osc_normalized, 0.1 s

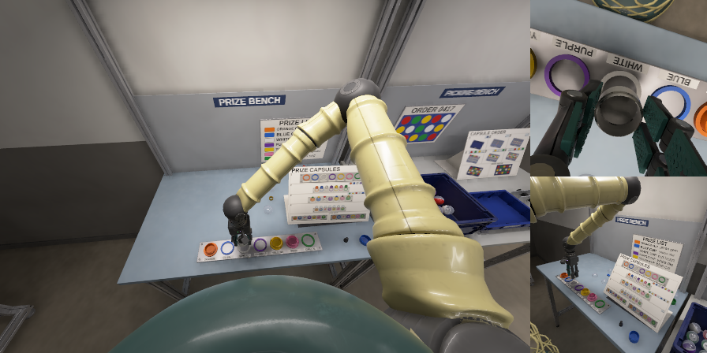R 484 25 91, -1 -1 -100, 7 100 -1, 45. Base. Camera 130 -14 826, 69 -12 -71, -17 -99 0

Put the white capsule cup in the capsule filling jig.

[0.000, 0.002, -0.032, 0.000, 0.000, 0.000, 0.27, 0.000, 0.000, 0.000]
